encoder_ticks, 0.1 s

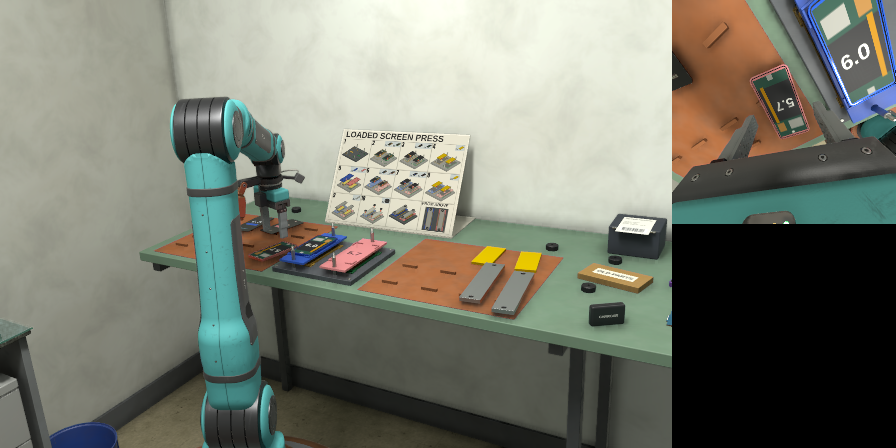R joints -8 -2 113 0 69 -132, 613 76 72, 0 0 -100, -65 -76 0, 78. Base. Camera -1101 -532 683, 92 23 -32, 22 -97 -7
1958,2029,3332,2046,2829,550,78,0,0,2048

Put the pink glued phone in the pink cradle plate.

1951,2032,3332,2047,2827,466,78,0,0,2048
